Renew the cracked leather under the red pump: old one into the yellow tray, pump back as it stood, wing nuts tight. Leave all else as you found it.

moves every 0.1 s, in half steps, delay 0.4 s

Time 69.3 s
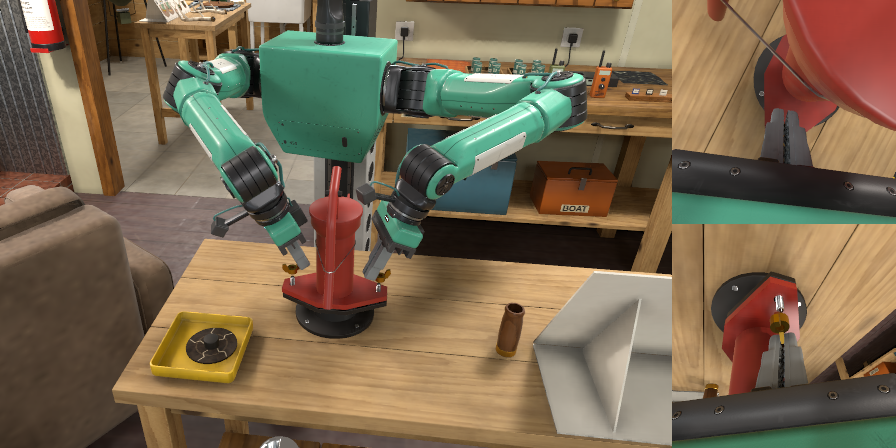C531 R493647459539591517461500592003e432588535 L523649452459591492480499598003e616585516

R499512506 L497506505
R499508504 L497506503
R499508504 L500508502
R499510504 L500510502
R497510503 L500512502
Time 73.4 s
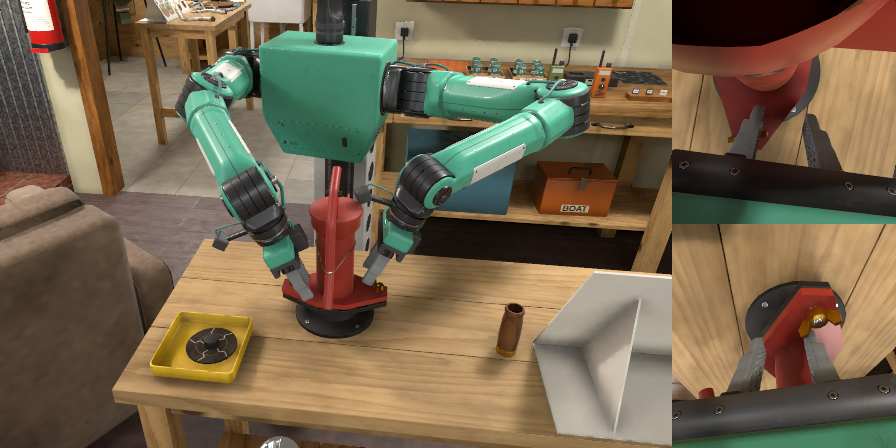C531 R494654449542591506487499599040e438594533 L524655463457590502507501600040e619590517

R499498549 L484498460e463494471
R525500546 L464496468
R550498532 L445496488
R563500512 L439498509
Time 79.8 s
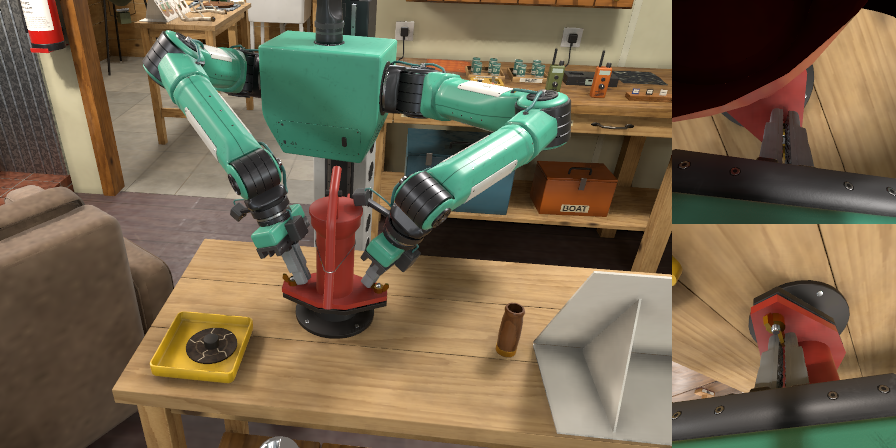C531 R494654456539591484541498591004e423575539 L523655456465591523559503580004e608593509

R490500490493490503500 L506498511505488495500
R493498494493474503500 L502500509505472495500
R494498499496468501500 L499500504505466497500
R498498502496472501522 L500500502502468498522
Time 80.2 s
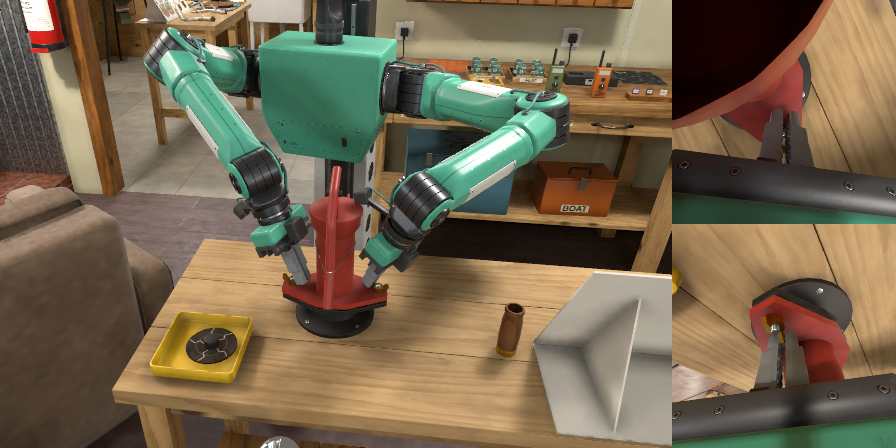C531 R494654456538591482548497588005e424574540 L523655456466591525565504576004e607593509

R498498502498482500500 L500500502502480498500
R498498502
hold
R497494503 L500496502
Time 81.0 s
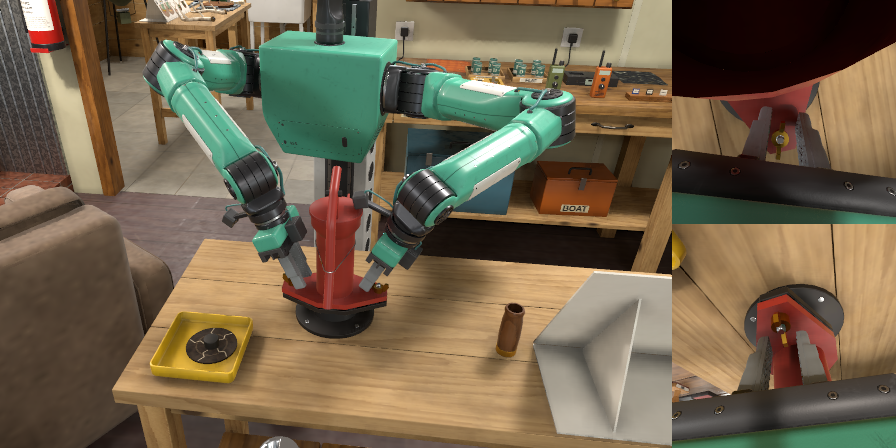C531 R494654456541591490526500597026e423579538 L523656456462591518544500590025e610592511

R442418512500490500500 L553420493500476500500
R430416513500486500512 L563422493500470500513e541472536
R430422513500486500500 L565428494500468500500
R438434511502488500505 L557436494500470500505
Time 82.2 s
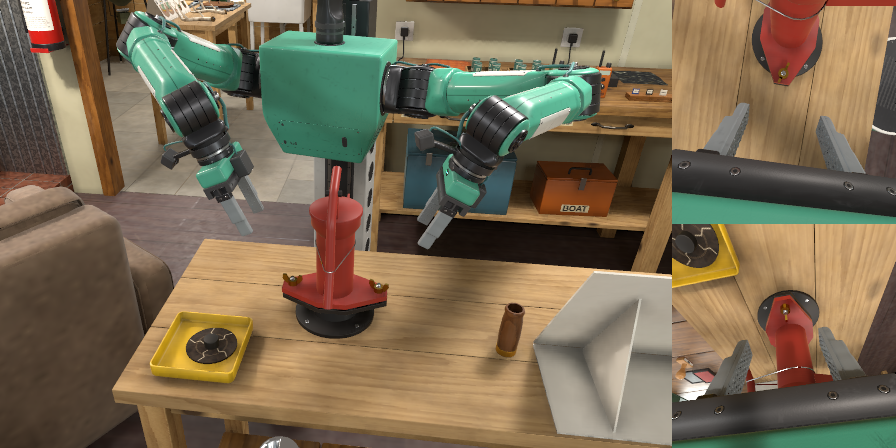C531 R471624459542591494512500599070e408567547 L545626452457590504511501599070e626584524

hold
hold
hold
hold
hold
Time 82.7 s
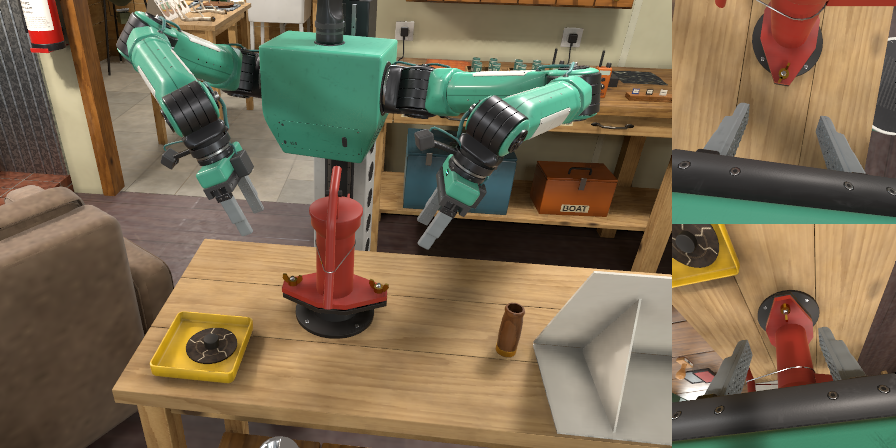C531 R472624459542591495512500599070e408567547 L545626452457590504511501599070e625584524

hold
hold
hold
hold
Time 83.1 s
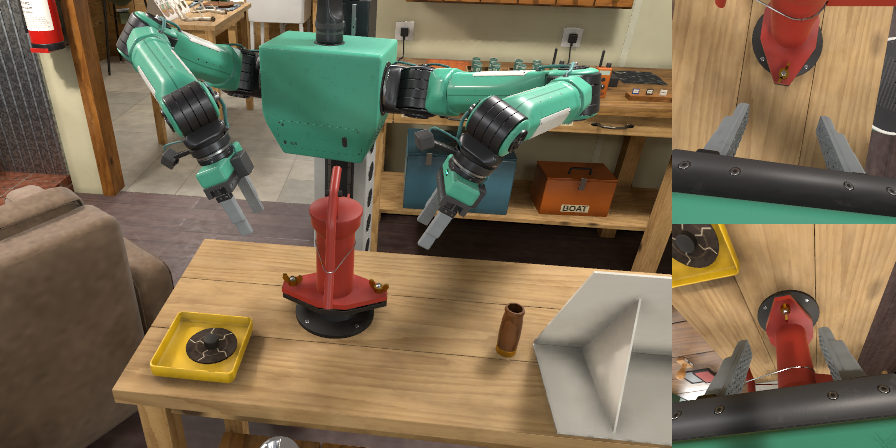C531 R472624459542591495512500599070e408567547 L545626452457590504511501599070e625584524

done
